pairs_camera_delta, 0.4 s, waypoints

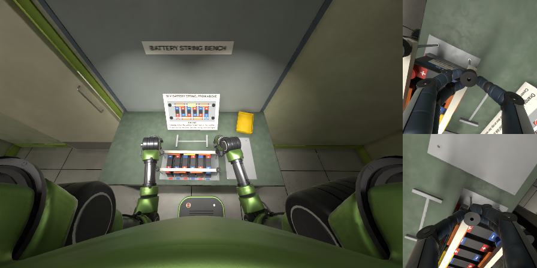R 112 109 887, 0 49 87, 49 76 -43, 15, tips 0 -16 144, 12 9 144, -12 22 147. L -269 107 889, 0 50 86, -33 -82 47, 19, tips 0 18 144, 12 -20 146, -12 -15 145. Base. Head 0 60. Camera 1834, 0 -50 -87

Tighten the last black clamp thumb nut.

R: position x=-4 y=+3 z=-2 rotation rx=-0.1 ry=-0.1 rz=+0.4 grip=-15 thumb thumb_x=+0 thumb_y=+17 thumb_z=-7 index index_x=+0 index_y=-2 index_z=-1 middle middle_x=+0 middle_y=-23 middle_z=-9 | L: position x=-2 y=-1 z=-2 rotation rx=+0.0 ry=-3.0 rz=-5.1 grip=+6 thumb thumb_x=+0 thumb_y=+4 thumb_z=+0 index index_x=+0 index_y=-4 index_z=+1 middle middle_x=+0 middle_y=-4 middle_z=+1 | base forward=+0 left=+0 turn_left=+0.0 | head pan=+0.0 tilt=-0.1
